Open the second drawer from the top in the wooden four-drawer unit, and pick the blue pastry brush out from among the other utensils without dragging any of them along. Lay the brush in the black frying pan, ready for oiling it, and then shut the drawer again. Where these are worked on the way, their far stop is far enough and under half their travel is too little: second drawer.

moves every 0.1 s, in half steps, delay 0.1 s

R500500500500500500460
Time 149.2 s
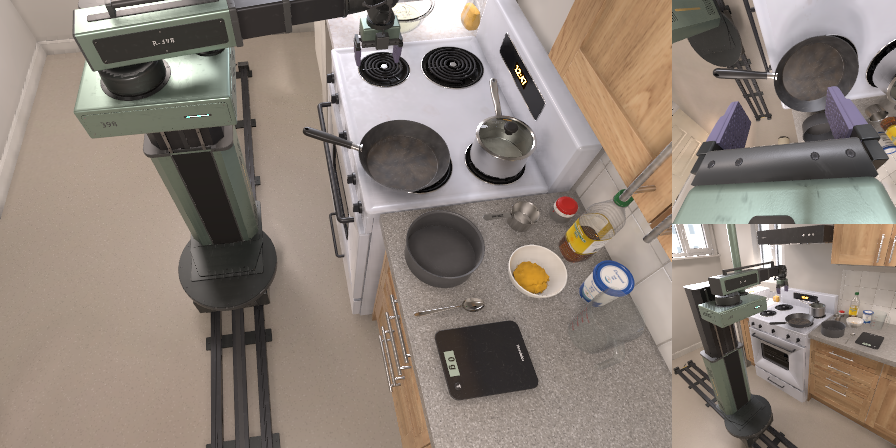C559 R530707498500600500599500513094e506658492

R501500485500500496460
R501500462501500489460
R499498435503500481460
R499496412505500473466
R499492399504500470500
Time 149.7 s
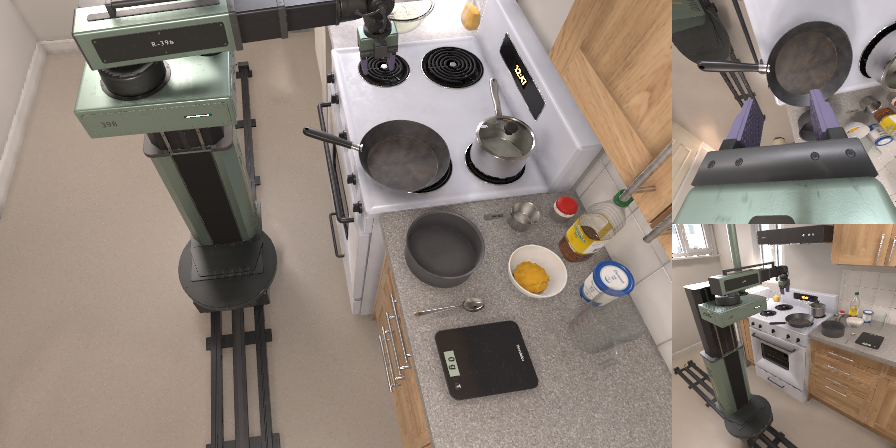C559 R530706485514599502598486513054e499658479

R499490394504500470500
R502486394505500469500
R502482394503500468500
R500480393503500468500
R500476393503500468500
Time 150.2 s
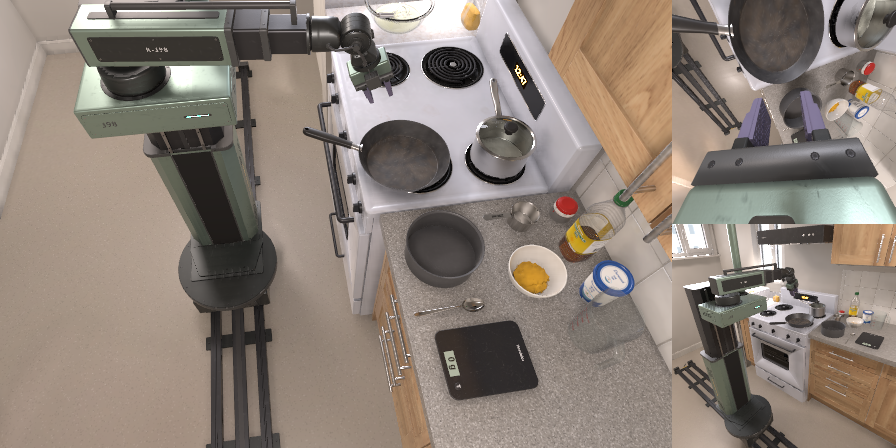C559 R530703458539592506591461512039e488658458

R501474395503500468500
R501472395504500470500
R501470395504500470500
R501466395503502468500
R499464396503502468500
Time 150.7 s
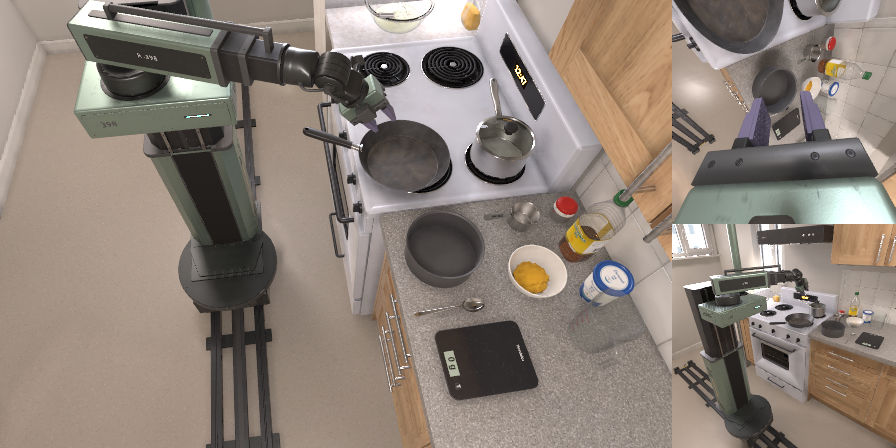C559 R530694426566574510574433510039e474658429

R499464396504500470500
R500462397504500470500
R502458398504500470500
R499456399504500470500
R499456399505502469500
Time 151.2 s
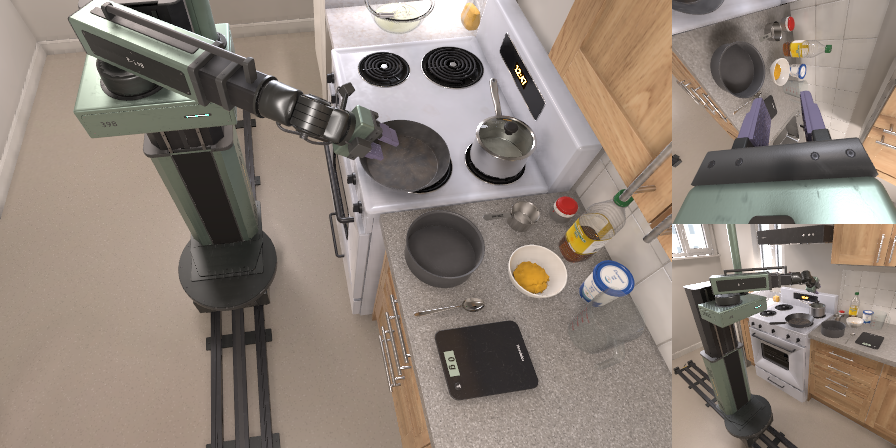C559 R530684401582555512555417507039e468658410

R499456399505502469500
R499454399504500470500
R499452399504500470500
R499450399504500470500
R499450401504500470500
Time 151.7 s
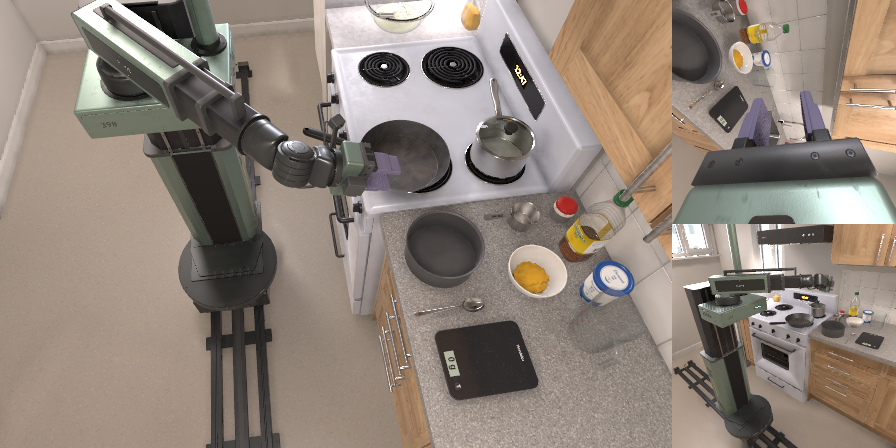C559 R529671370595527514527404503039e464658381

R499450403504500470500
R499452410503500472500
R499458421503500477500
R499468439503500481500
R500476455503500486500
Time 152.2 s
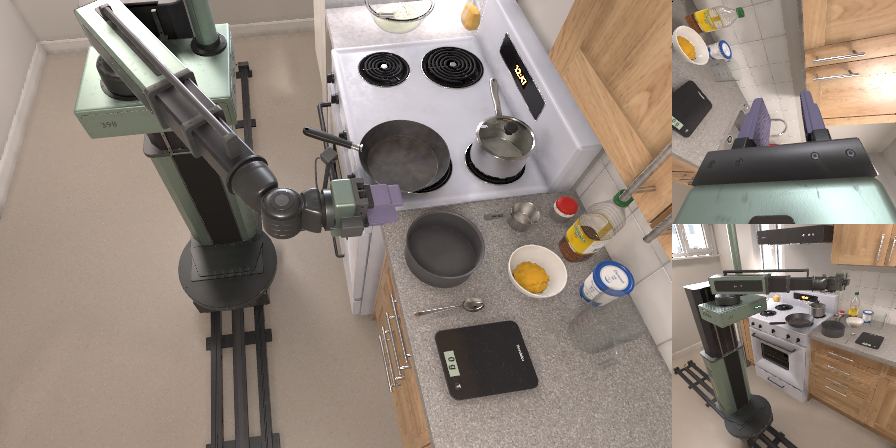C559 R528661348599505514505400501039e464658362

R501484476502500492500
R501492489
hold
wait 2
R500502500
R500508500e499508502
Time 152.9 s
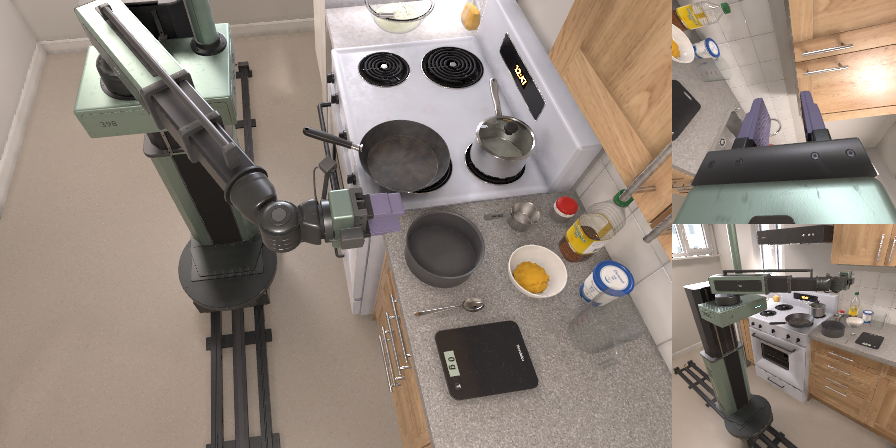C559 R528658344599500514500400500039e464658356

R500514500e499516502
R500520500e499522502
R500526500e499528502
R500532500e500534500
R500538500e500538500
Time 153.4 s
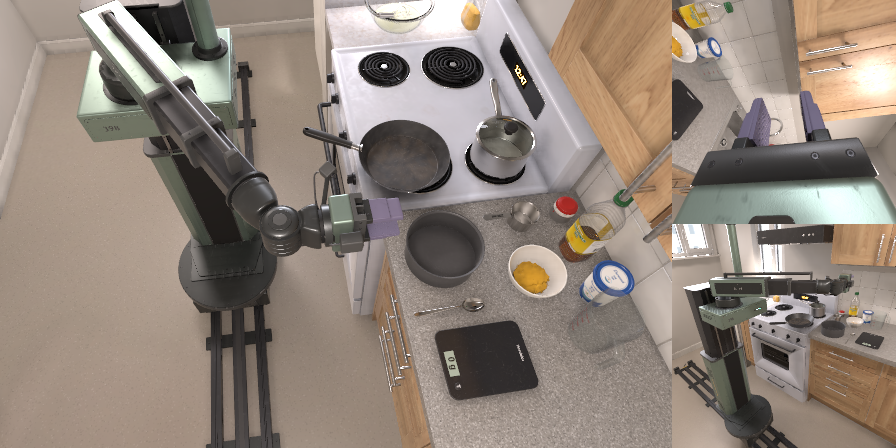C559 R528663344599500514500400500039e464664356

R500544500e500540500
R500550500e500542500
R500556500e500542500
R500552500e500542500
R500548500e500542500
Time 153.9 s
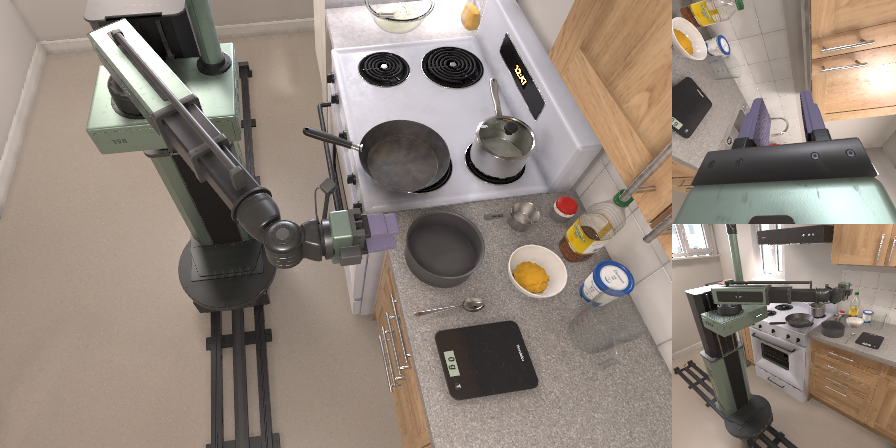C559 R528676344599502514502400500039e464676356

R500548500e500542500
R500548500e500542500
R500550500e500542500
R500548500e500542500
R500548500e500542500
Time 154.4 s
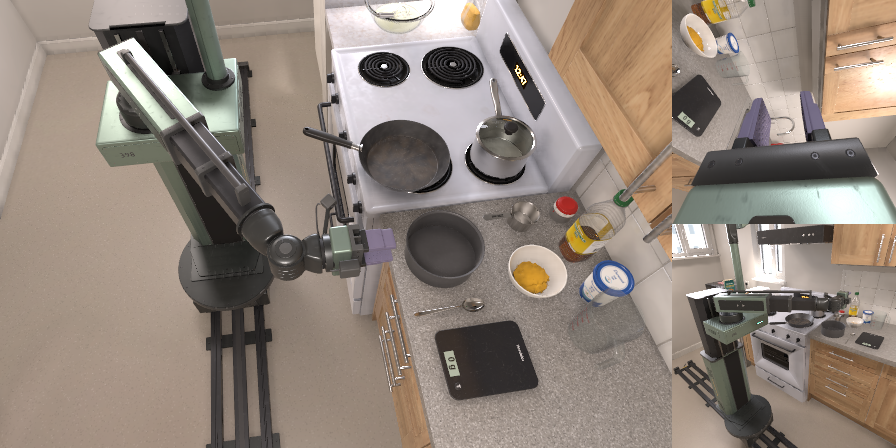C559 R528688344599502514502400500039e464689356

R500548500e500542500
R500548500e500542500
R500548500e500542500
R500550500e500542500
R500550500e500542500
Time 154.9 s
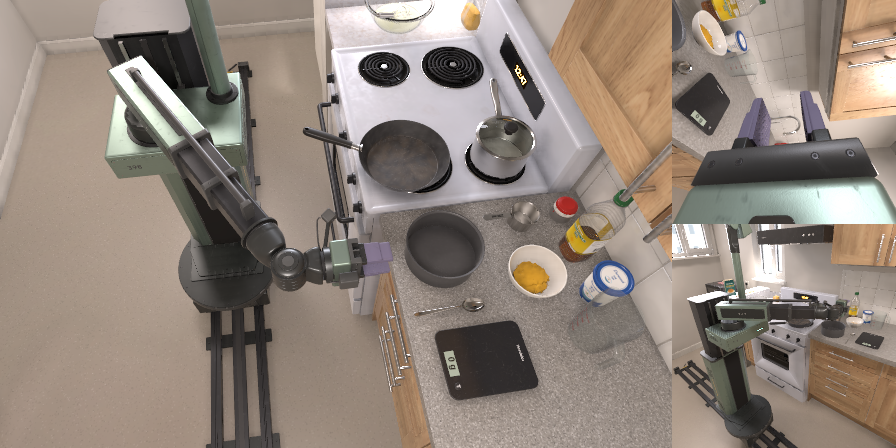C559 R528700344599502514502400500039e464699356

R500546500e500542500
R500548500e500542500
R500550500e500542500
R500550500e500542500
R500550500e500542500
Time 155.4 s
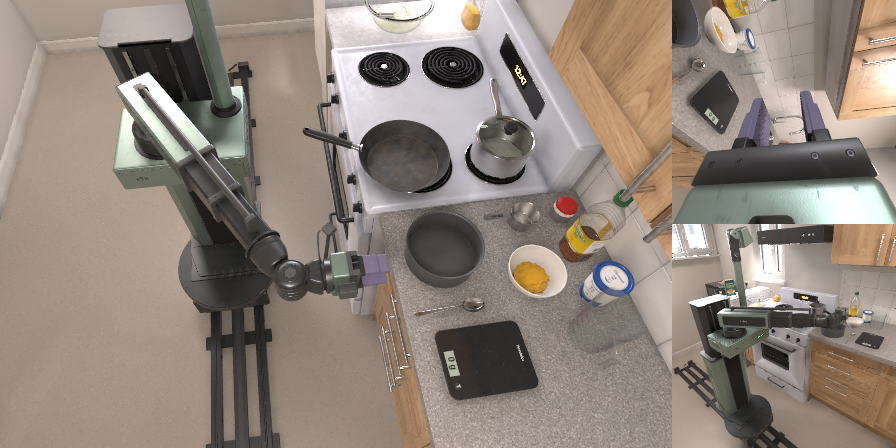C559 R528712344599502514502400500039e464711356

R500548500e500542500
R500548500e500542500
R500548500e500542500
R500548500e500542500
R500548500e500542500
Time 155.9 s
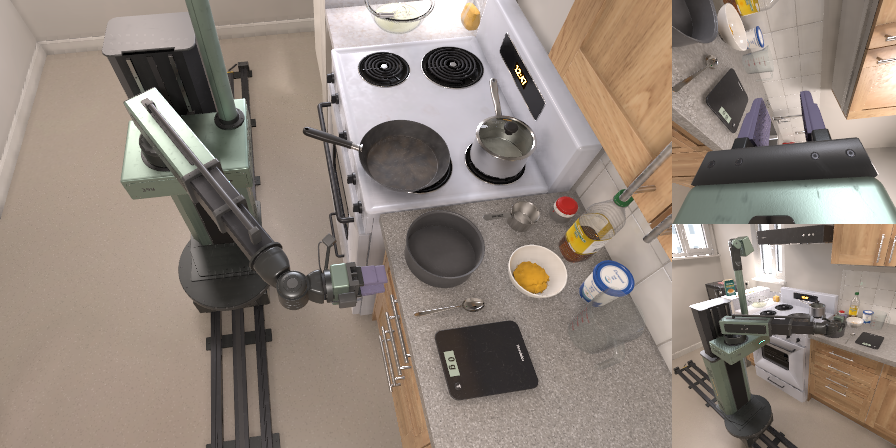C559 R528725344599502514502400500039e464724356

R500548500e500542500
R500550500e500542500
R500548500e500542500
R500546500e500542500
R500548500e500542500
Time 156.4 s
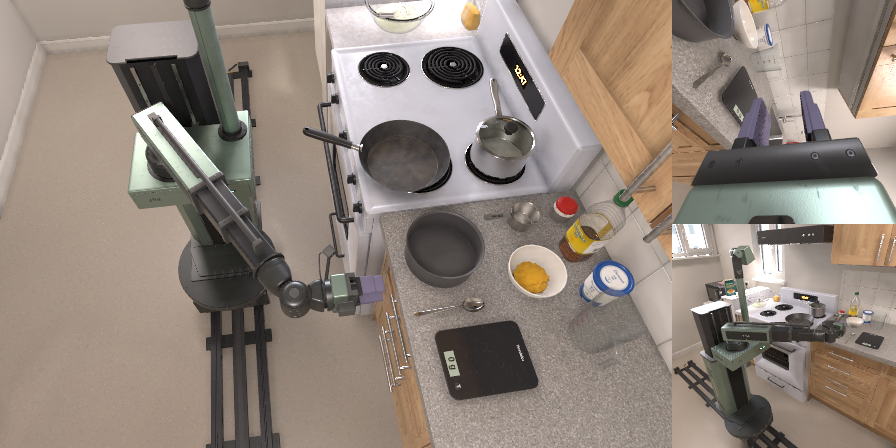C559 R528738344599502514502400500039e464739356

R500550500e500542500
R500548500e500542500
R500548500e500542500
R500544500e500542500
R500538500e500542500
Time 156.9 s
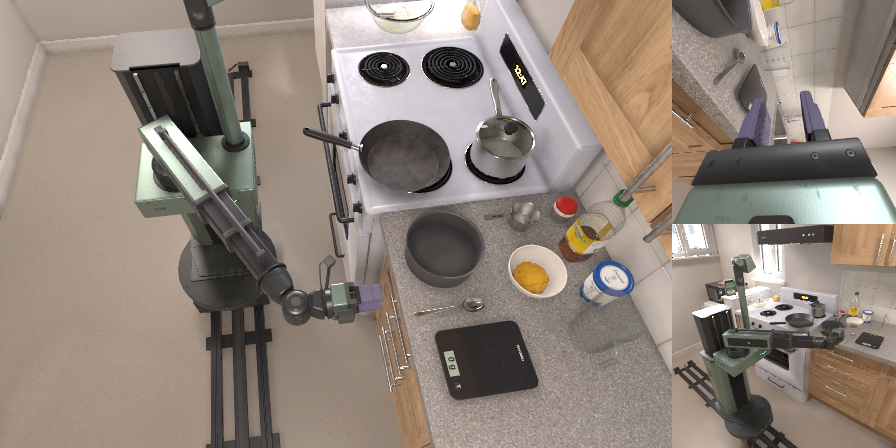C559 R528751344599502514502400500039e464751356

R500532500e500536500
R500524500e500526500
R500514500e500516500
R500508500e500510500
hold
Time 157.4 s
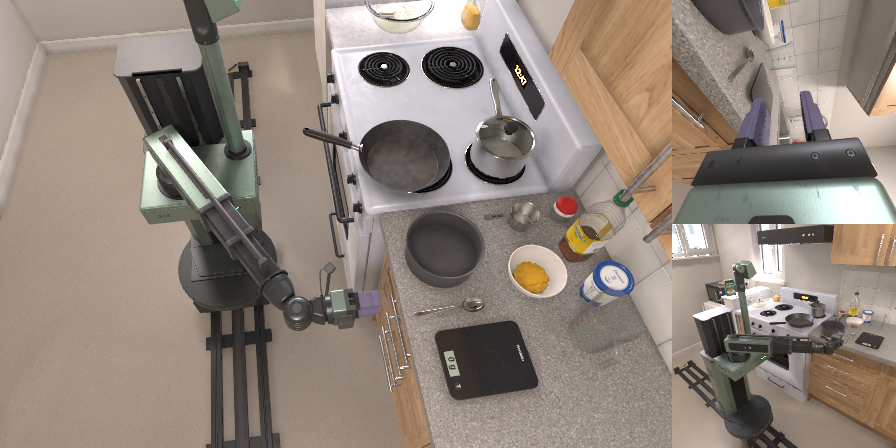C559 R528758344599500514500400500039e464758356

hold
hold
R500502500
R500508500e500508500
R500516500e500518500
R500522500e500524500
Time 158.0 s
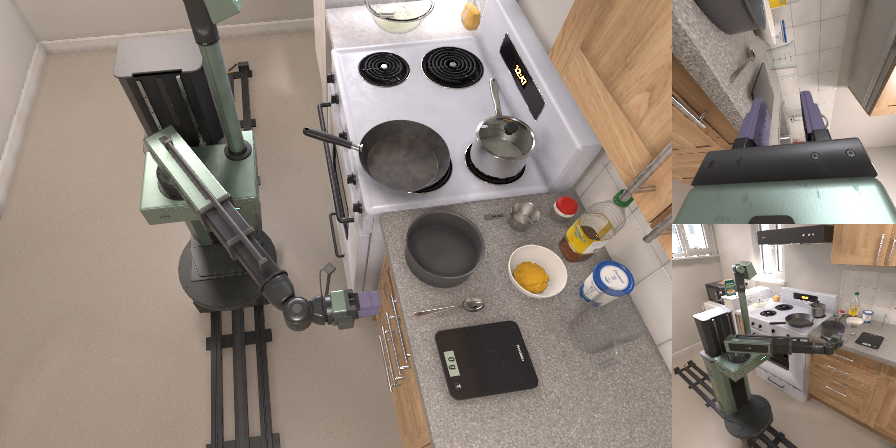C559 R528759344599500514500400500039e464759356

R500528500e500530500
R500534500e500536500
R500540500e500538500
R500546500e500540500
R500552500e500542500
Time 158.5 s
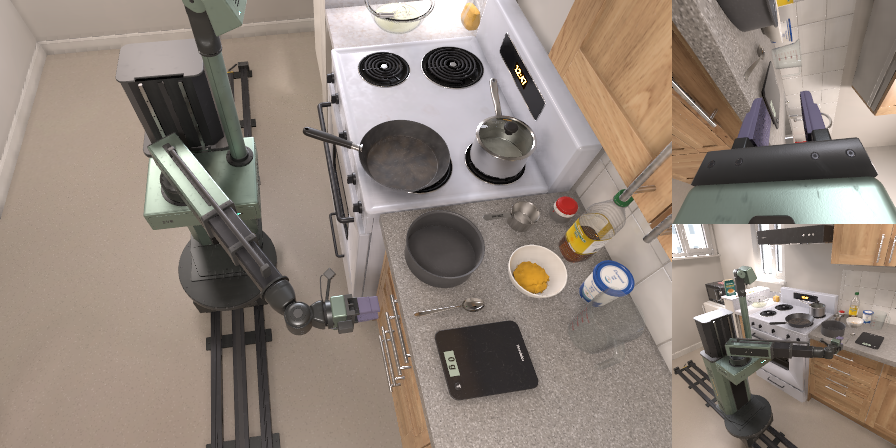C559 R528768344599500514500400500039e464769356

R500554500e500542500
R500550500e500542500
R500548500e500542500
R500550500e500542500
R500548500e500542500
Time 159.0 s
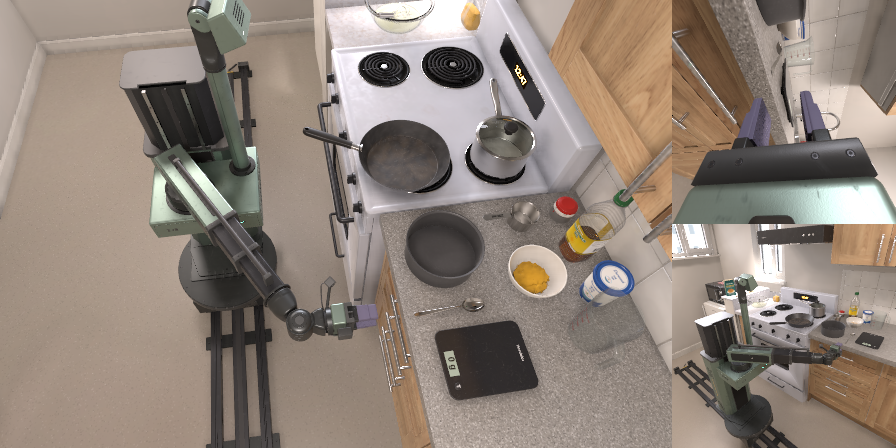C559 R528781344599502514502400500039e464782356

R500546500e500542500
R500550500e500542500
R500550500e500542500
R500550500e500542500
R500546500e500542500
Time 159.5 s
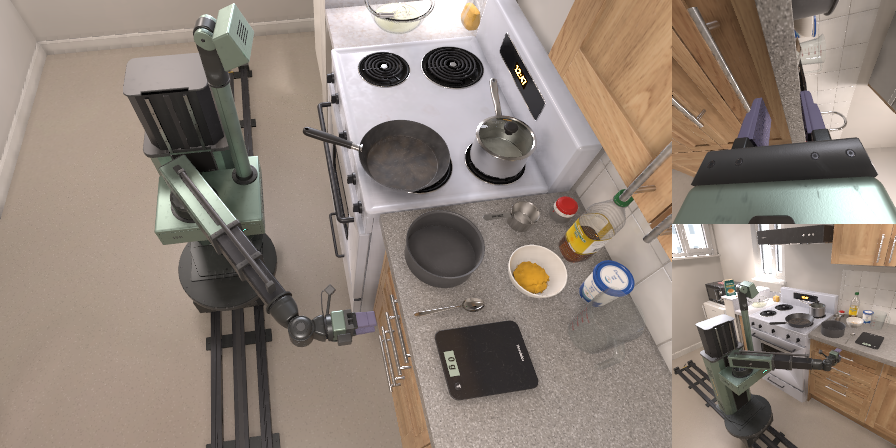C559 R528794344599502514502400500039e464794357

R500546500e500542500
R500548500e500542500
R500550500e500542500
R500550500e500542500
R500550500e500542500
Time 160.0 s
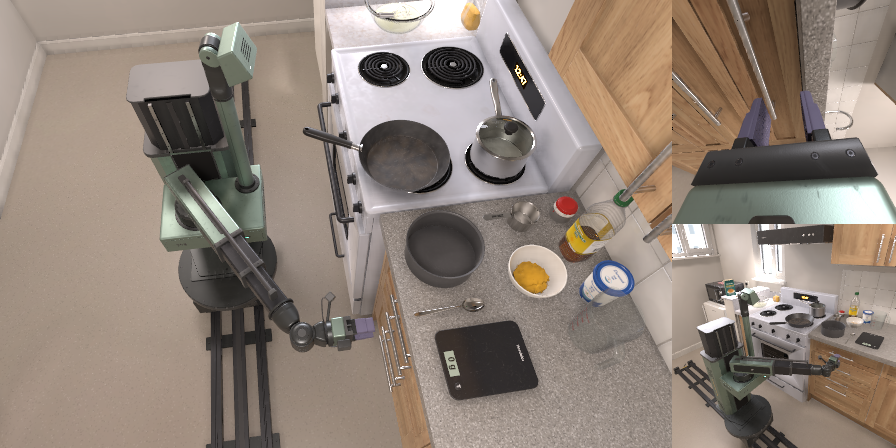C559 R528807344599502514502400500039e464807357

R500550500e500542500
R500550500e500542500
R500548500e500542500
R500548500e500542500
R500548500e500542500
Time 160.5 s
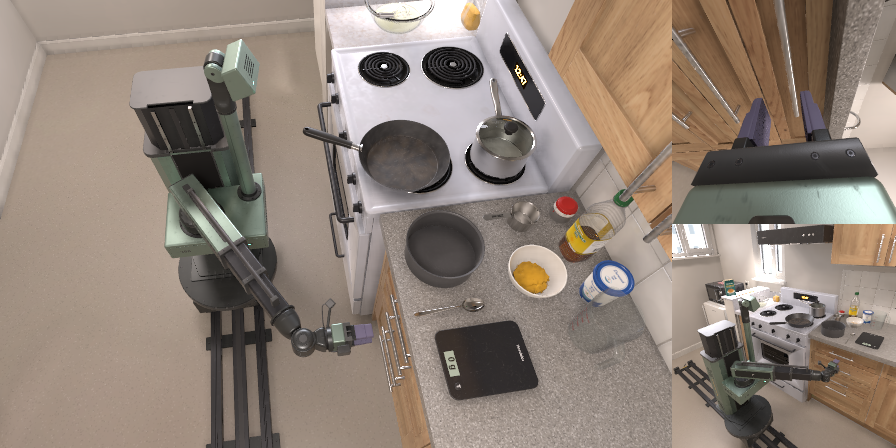C559 R528819344599502514502400500039e464819357

R500548500e500542500
R500548500e500542500
R500548500e500542500
R500550500e500542500
R500548500e500542500
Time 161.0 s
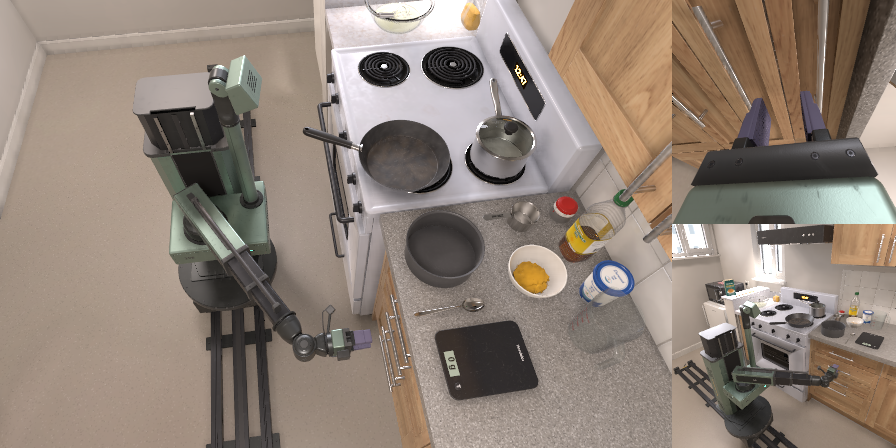C559 R528832344599502514502400500039e464832357

R500546500e500542500
R500546500e500542500
R500548500e500542500
R500546500e500542500
R500540500e500542500
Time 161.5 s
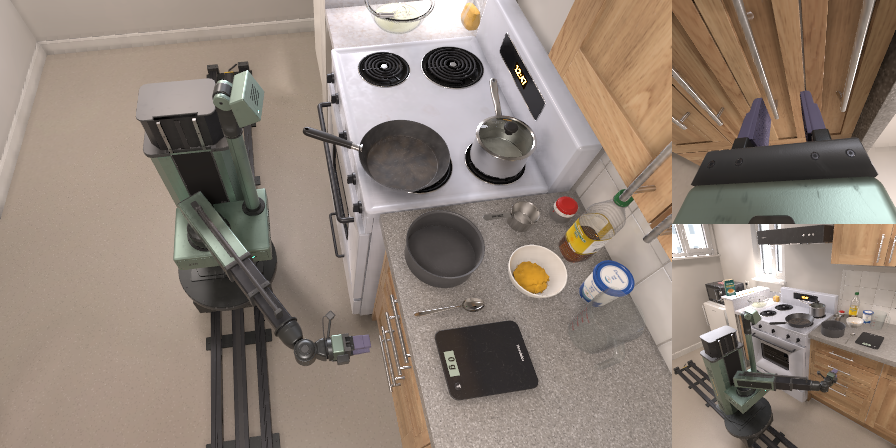C559 R528843344599502514502400500039e464842357

R500532500e500538500
R500524500e500526500
R500514500e500516500
R500508500e500510500
hold
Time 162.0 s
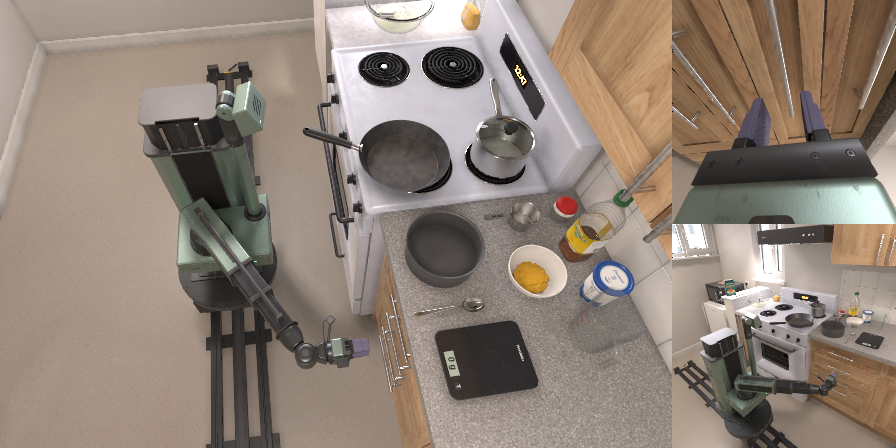C559 R528851344599500514500400500039e464851357

hold
R525498504501500498500
R551498506
R567498509
R571496511499500497500
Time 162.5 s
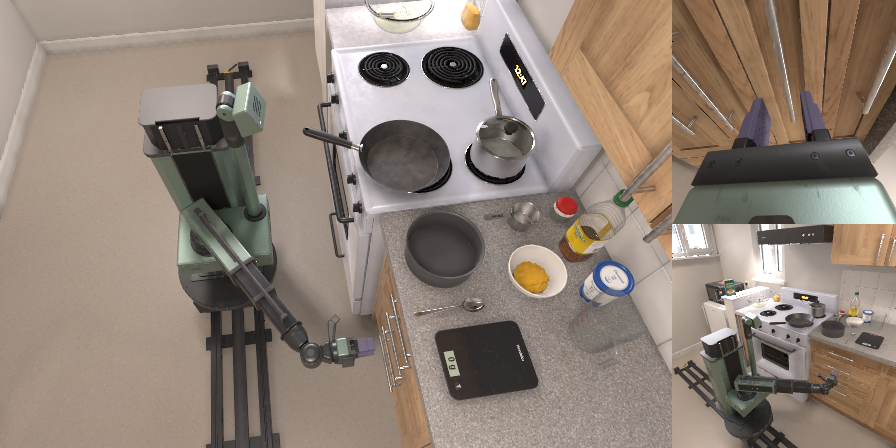C559 R535851345599500514500400500039e472851357

R566498511
R556500508
R546500507
R536500505
R521500504
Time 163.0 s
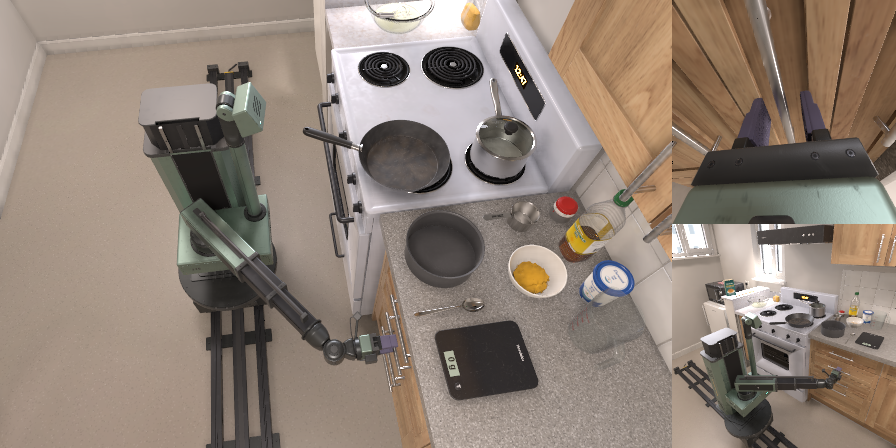C559 R550850347599499514499400500039e484851358

hold
hold
R500500500500500500461
hold
hold
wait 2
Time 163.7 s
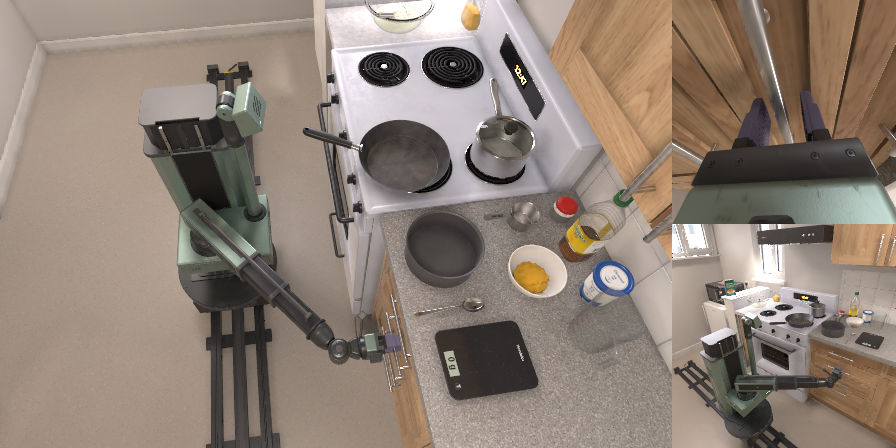C559 R553850347599499514499400500037e487851358

hold
hold
hold
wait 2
R484500496
R465500494
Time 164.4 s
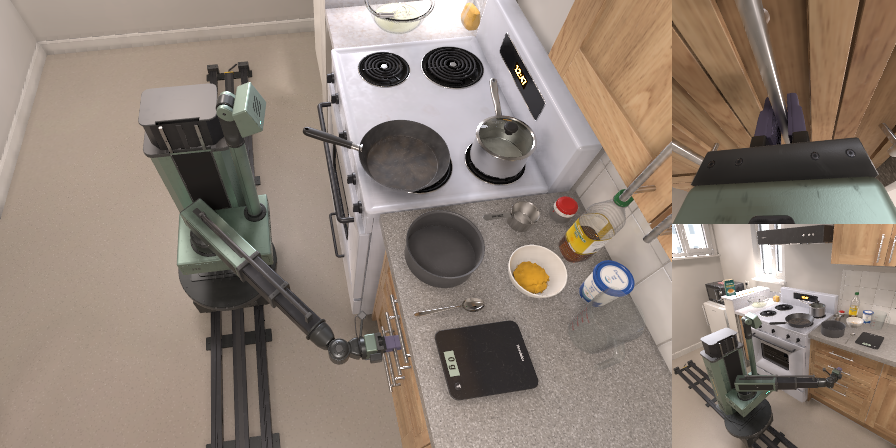C559 R553850347599499514499400500012e487851358

R444500492
R423500488
R402500486
R395500483
R399500483
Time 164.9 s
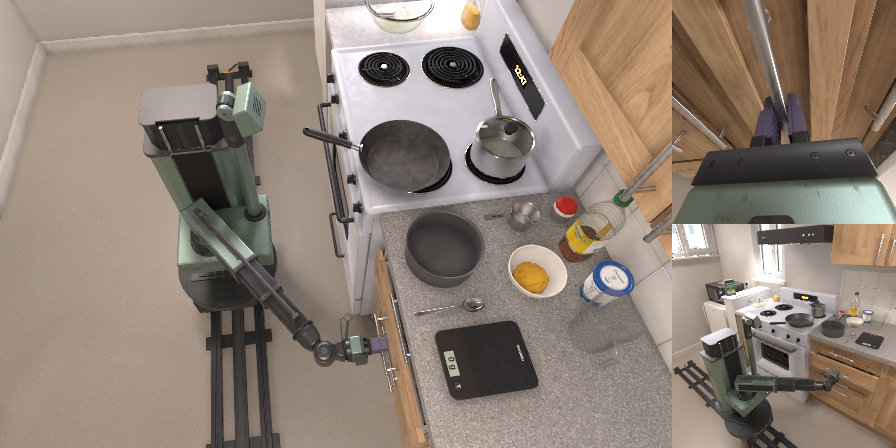C559 R538850346599499515499400500012e474851357

R399500483
R399500483
R399500483
R401500484
R401500484
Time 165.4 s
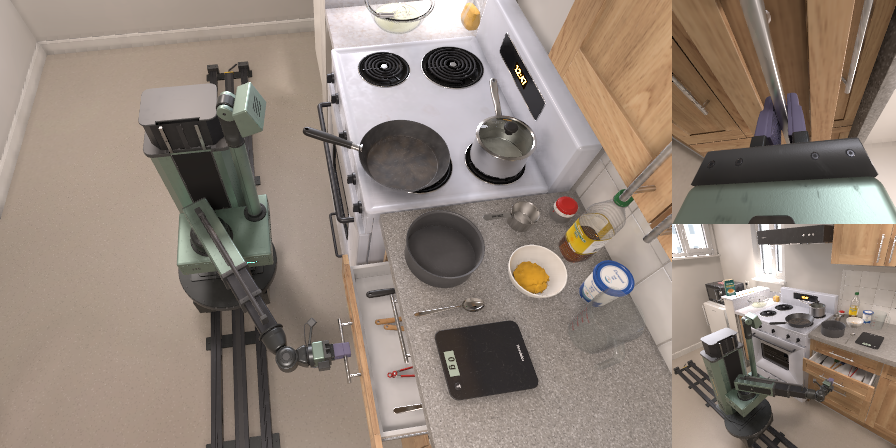C559 R508850341599499515499400500012e444851355

R401500484
R401500484
R401500484
R401500484
R401500484
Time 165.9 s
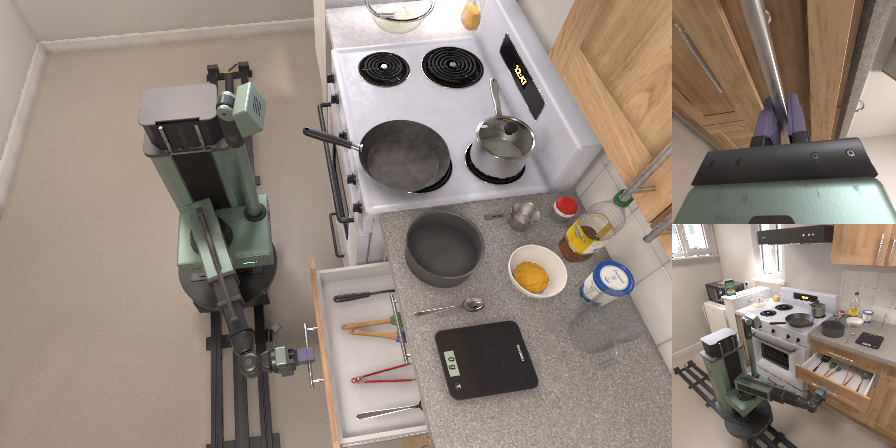C559 R483850338599499515499400500012e425851353

R405500484
R418500485
R432500488
R451500491
R465500494
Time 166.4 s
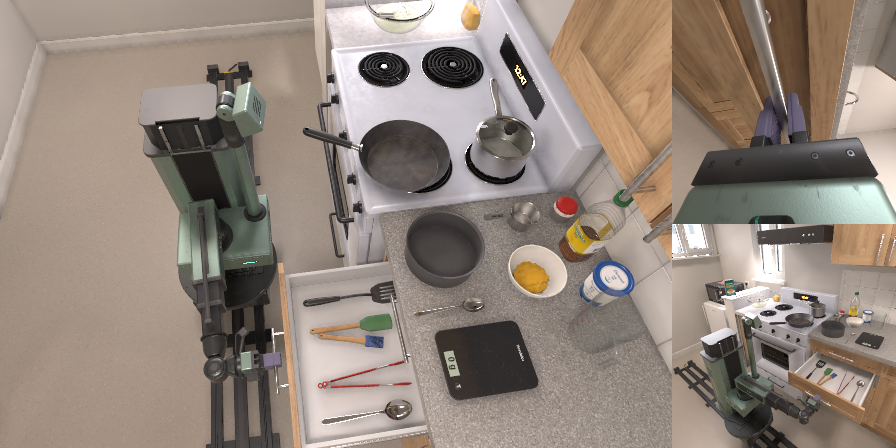C559 R459850334599499515499400500012e406851351

R482500495
hold
hold
R498500499500502500519
hold
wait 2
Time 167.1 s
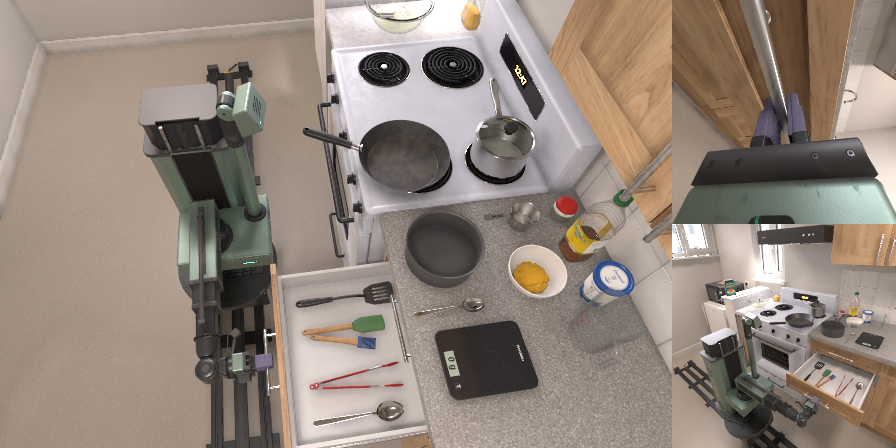C559 R454850334599499515499400500012e402851351

hold
hold
R498500499
R486500497
R470500496
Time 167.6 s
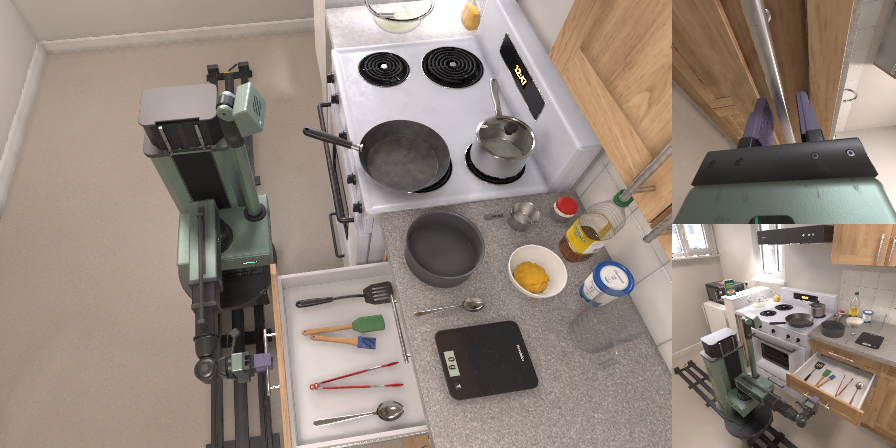C559 R453850333599499514499400500031e401851351

R462500495
R459500493
R466500496
R477500497
R487500498
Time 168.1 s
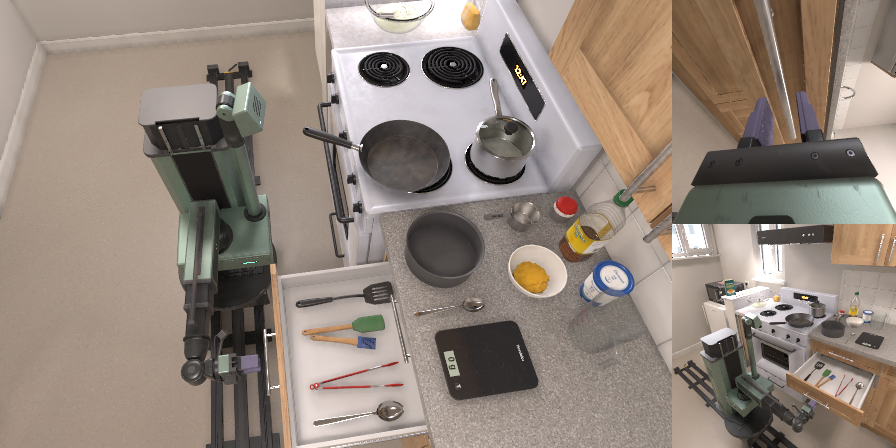C559 R443850332599499514499400500031e394851350

hold
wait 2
R500498500
R500492500e500492500
R500482500e500482500
R500472500e500472500
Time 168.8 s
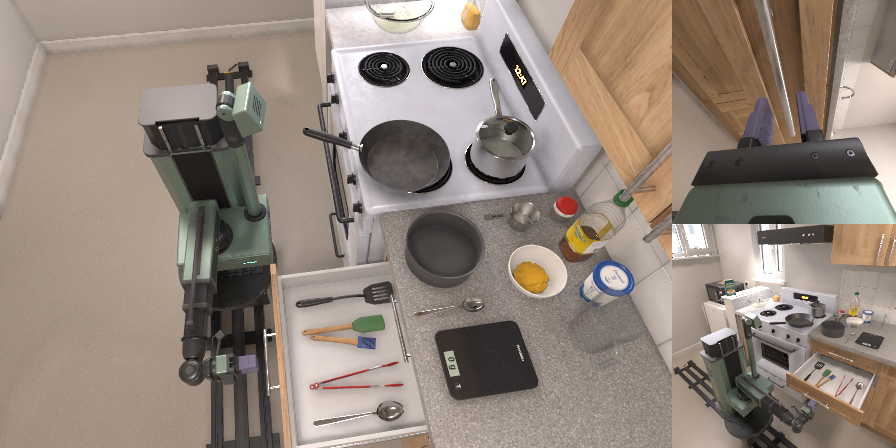C559 R442849332599499514499400500031e392849350

R500466500e500466500
R500458500e500462500
R500450500e500458500
R500442500e500456500
R500444500e500458500
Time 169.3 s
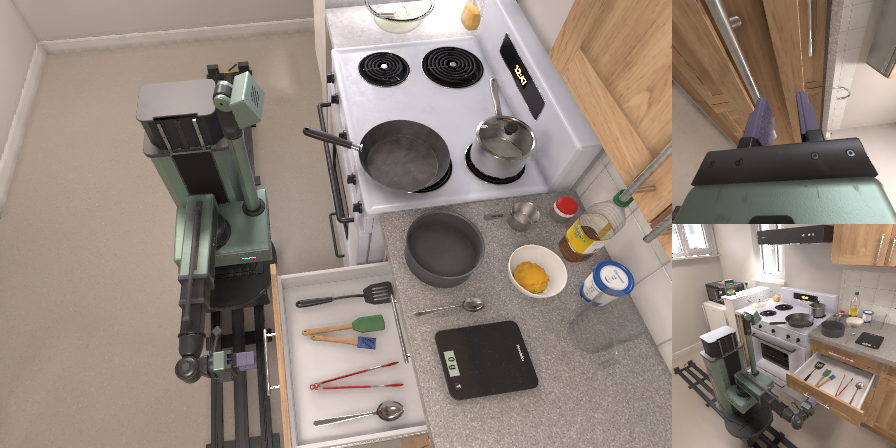C559 R442838332599498514498400500031e392838350

R500450500e500458500
R500450500e500458500
R500450500e500458500
R500452500e500458500
R500452500e500458500
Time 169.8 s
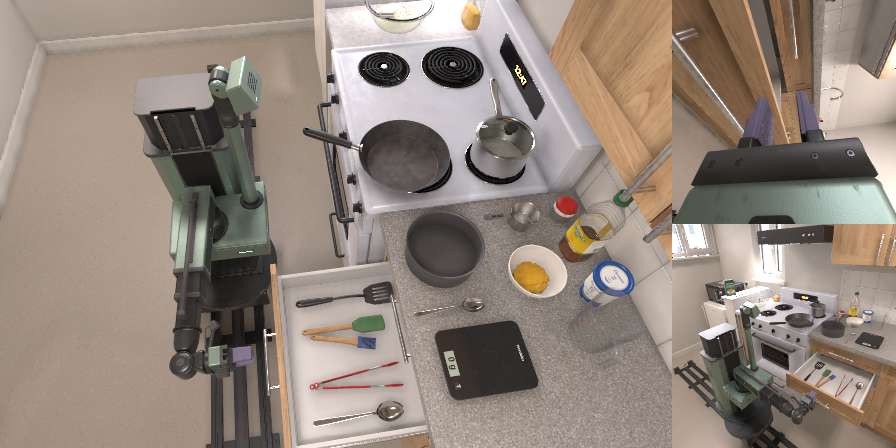C559 R442826332599497514497400499031e392828350

R500452500e500458500
R500452500e500458500
R500452500e500458500
R500448500e500458500
R500450500e500458500
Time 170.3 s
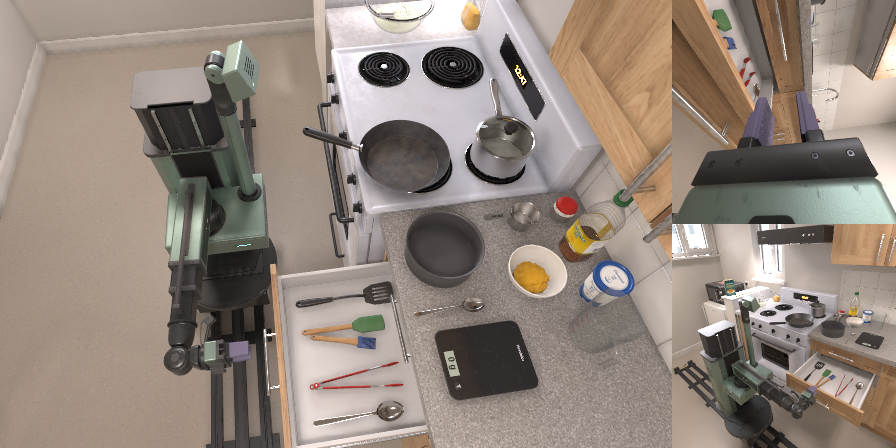C559 R442813332599497514497400500031e392813350

R500452500e500458500
R500450500e500458500
R500450500e500458500
R500452500e500458500
R500452500e500458500
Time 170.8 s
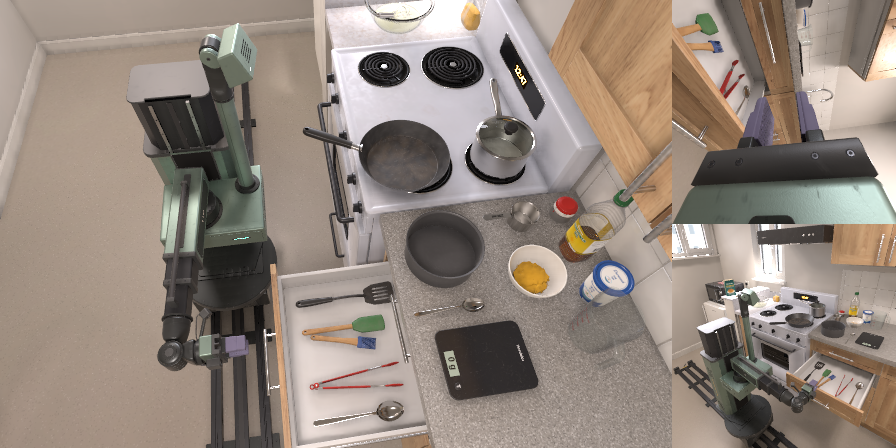C559 R442800332599497514497400500031e392800350

R500452500e500458500
R500452500e500458500
R500456500e500458500
R500464500e500458500
R500474500e500470500
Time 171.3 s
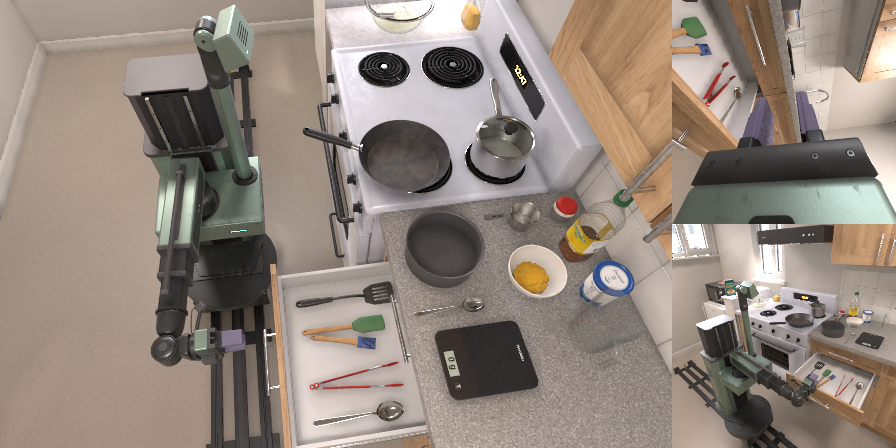C559 R442789332599498514498400500031e392790350

R500486500e500486500
hold
hold
R502502501
R510510503496496504500
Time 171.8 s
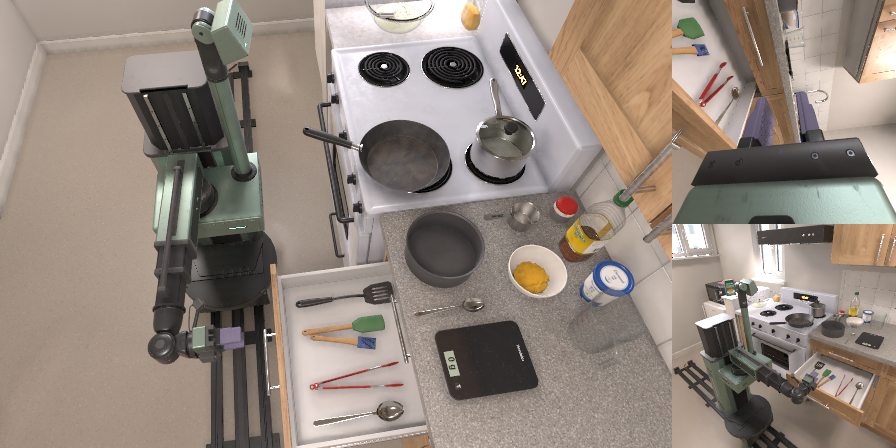C559 R442785332599499514499400500031e392786350

R521520508488492510500
R532532512483486516500
R542540514478482521500
R544544515478482522500
R545546518478480522500
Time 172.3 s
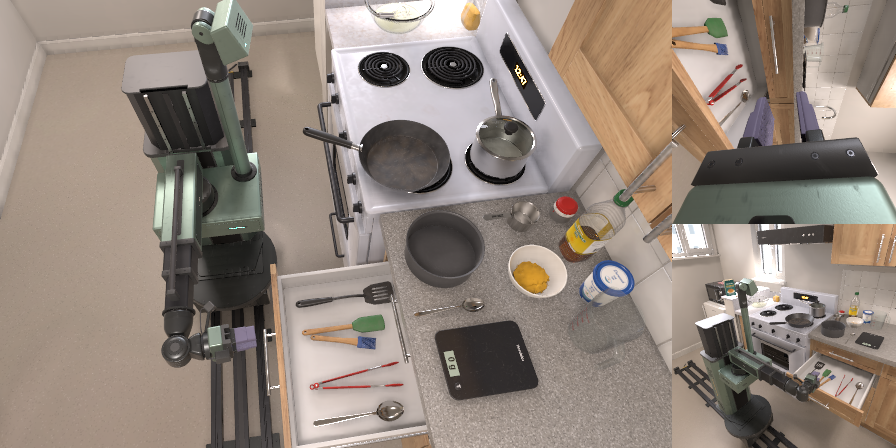C559 R451793335596515525511402515031e399786348

R546548516478480522500
R544548515477480524500
R542548514477480524500
R542546514478482522500
R544546515478482522500
